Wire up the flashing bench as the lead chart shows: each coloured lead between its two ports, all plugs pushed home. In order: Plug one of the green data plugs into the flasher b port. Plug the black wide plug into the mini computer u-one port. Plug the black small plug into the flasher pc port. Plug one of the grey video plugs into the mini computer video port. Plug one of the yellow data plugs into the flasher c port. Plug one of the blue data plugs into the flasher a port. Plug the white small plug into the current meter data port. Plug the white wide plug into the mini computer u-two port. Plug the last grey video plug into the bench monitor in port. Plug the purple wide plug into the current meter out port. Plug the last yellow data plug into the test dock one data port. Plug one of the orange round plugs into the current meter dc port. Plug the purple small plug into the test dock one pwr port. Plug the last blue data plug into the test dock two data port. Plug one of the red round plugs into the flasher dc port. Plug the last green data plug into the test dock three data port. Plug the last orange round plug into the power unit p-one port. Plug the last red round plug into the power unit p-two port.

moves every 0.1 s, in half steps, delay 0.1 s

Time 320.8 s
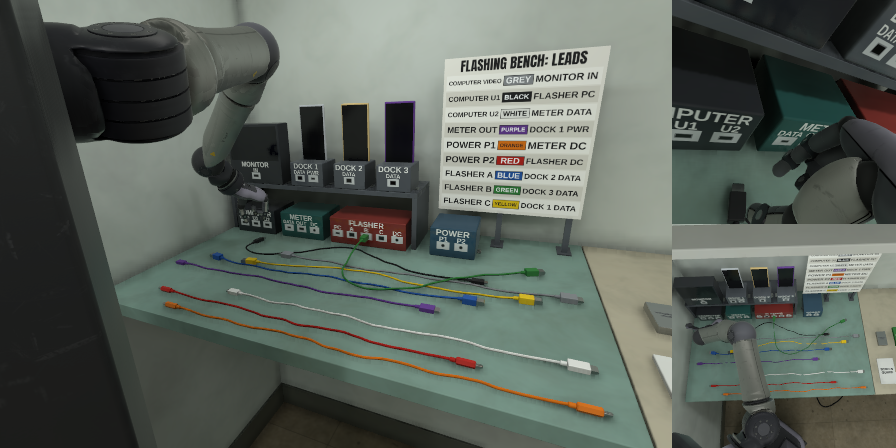C519 R448574481488596525591500542016t513520605i513559605m505537562r492534556e470483417

R498496501483454489500e519494493
R498496501485454488500
R498496501484454486500
R498496501485454485500
R497498499485454485500
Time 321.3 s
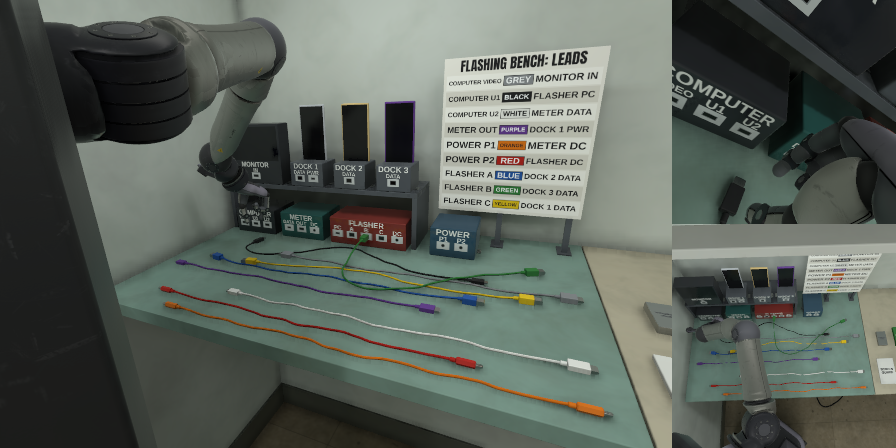C519 R448574481491599510573500569016t513520605i513559605m505537562r492534556e473482416

R497498499487454484500
R497498499489454483500
R496498500491454482500
R495498498490454481500
R496498497492454480500
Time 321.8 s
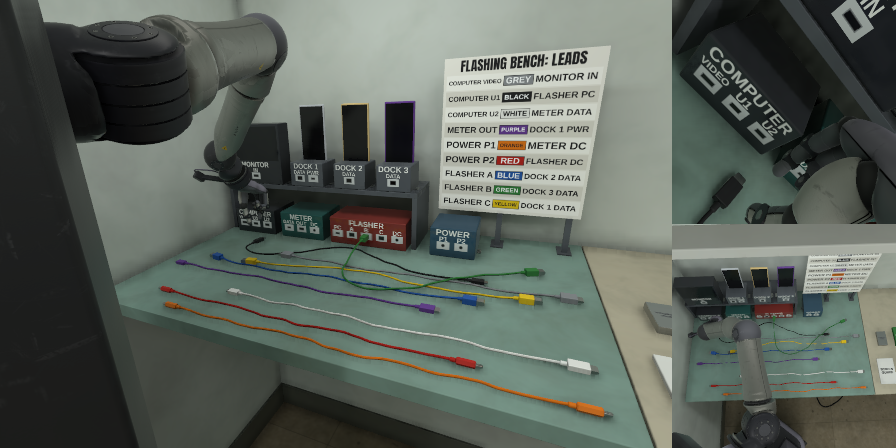C519 R448574481501600500547500588016t513520605i513559605m505537562r492534556e473481416

R496498497493454479500
R496498497494454480500
R496498497496454479500
R495498498496454479500
R495498496498454479500
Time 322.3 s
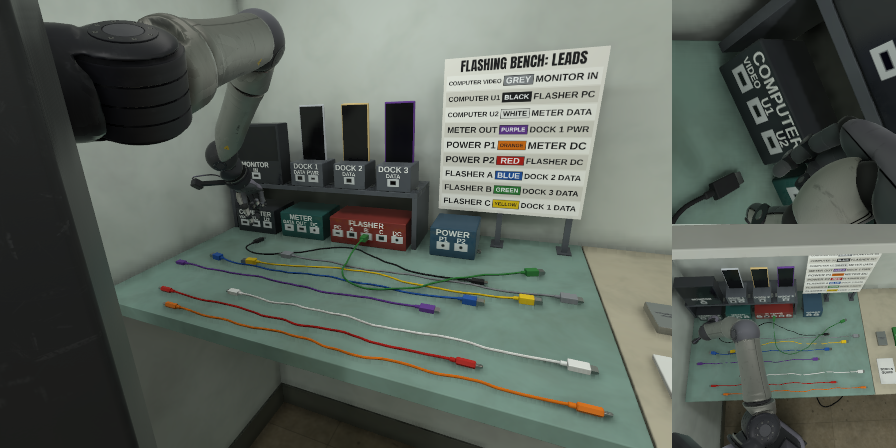C519 R448574481516599497517500599016t513520605i513559605m505537562r492534556e473479416

R495498496501454479500e504496498
R495498496502454478500
R497500495502454478500
R497500495503454480500
R497500495505454479500
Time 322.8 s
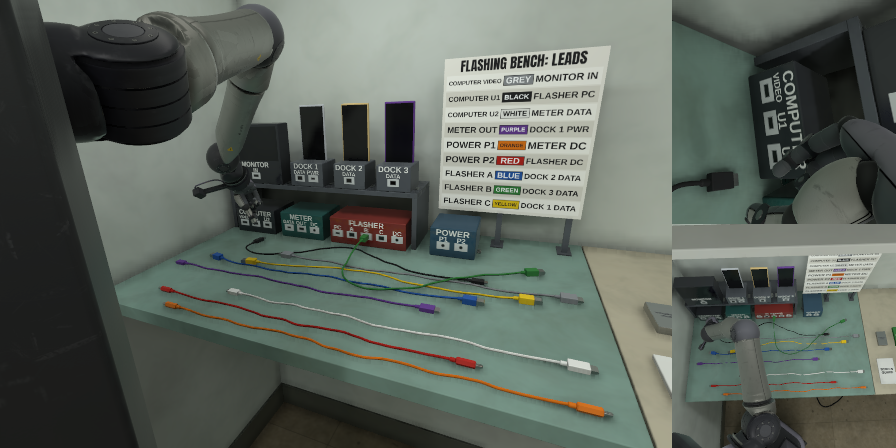C519 R448574481531595505485500599016t513520605i513559605m505537562r492534556e472478415

R497500495508454480500
R497500495508454480500
R499500494509454482500e523504492
R498498492510454481500
R499498494511454483500
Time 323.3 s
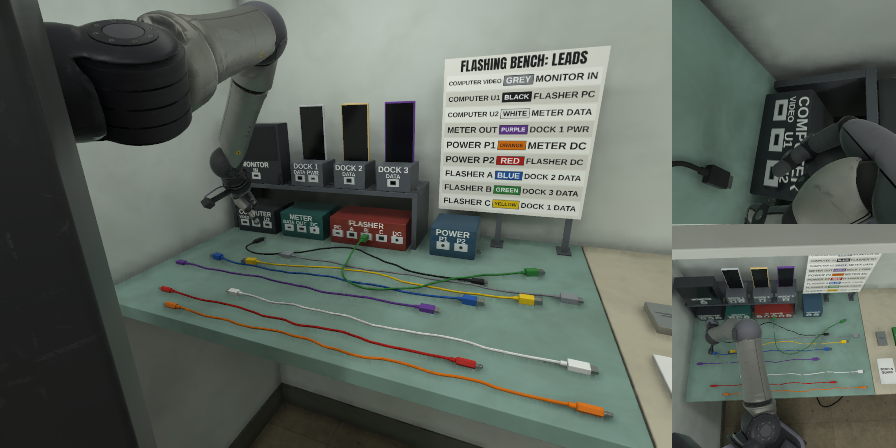C519 R447574481539590521454500589016t513520605i513559605m505537562r492534556e474477415

R498498492513454482500
R499500494514454484500
R499502494514454484500
R499502494515454485500
R501502493516454487500e552528479
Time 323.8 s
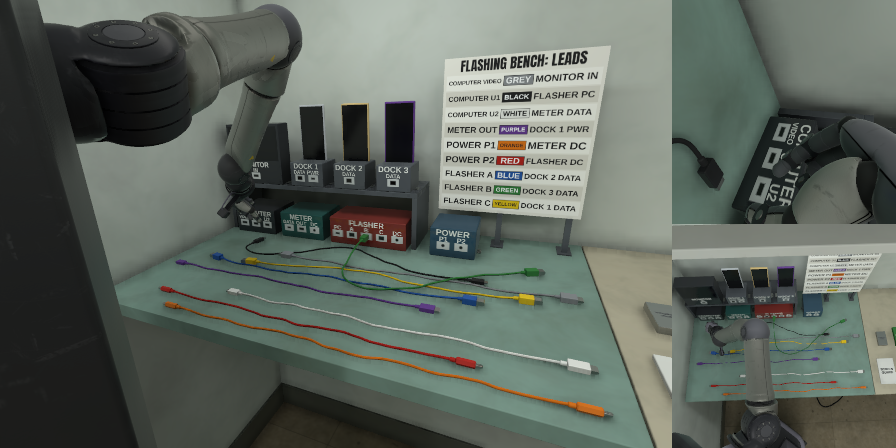C519 R447574480540582541428500570016t513520605i513559605m505537562r492534556e481479413

R501504493517456489500
R502512495515462490500
R502522495512470494500
R501524497507482496500
R501516497504490498500
